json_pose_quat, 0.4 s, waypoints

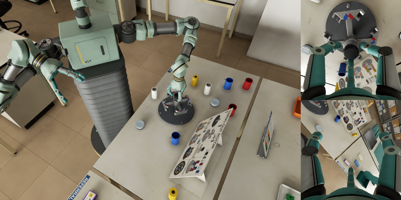R 384 -103 523, 48 61 -63, 87 -39 29, 142, tips 0 -82 147, 71 41 147, -71 41 147. L 314 423 157, 0 0 -100, -34 94 0, 54, tips 0 35 147, 30 -18 147, -30 -18 146. Base. Camera 1075 33 1159, -61 17 -78, 32 95 -4
{"right": {"position": [0.384, -0.103, 0.523], "rotation": [0.112, -0.723, -0.541, -0.416], "gripper": 0.142, "thumb": [0.000, -0.082, 0.147], "index": [0.071, 0.041, 0.147], "middle": [-0.071, 0.041, 0.147]}, "left": {"position": [0.314, 0.423, 0.157], "rotation": [0.001, 0.170, -0.985, 0.001], "gripper": 0.054, "thumb": [0.000, 0.035, 0.147], "index": [0.030, -0.018, 0.147], "middle": [-0.030, -0.018, 0.146]}, "base": [0.000, 0.000, 0.000]}

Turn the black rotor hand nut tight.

{"right": {"rotation": [0.112, -0.722, -0.541, -0.416]}, "left": {"position": [0.315, 0.423, 0.157], "rotation": [0.002, 0.662, -0.749, 0.001], "thumb": [0.000, 0.034, 0.147], "index": [0.030, -0.017, 0.147], "middle": [-0.029, -0.017, 0.146]}}
